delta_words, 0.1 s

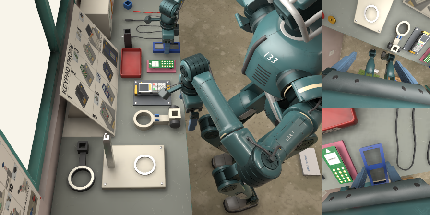R 63 1154 1114, 0 100 0, -3 0 100, 52. L 113 939 632, 0 100 0, -18 0 98, 110. Base. Camera 1177, 3 82 56, 100 -3 0

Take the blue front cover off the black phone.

R down 7 tipaway 0 close 10 B500500500
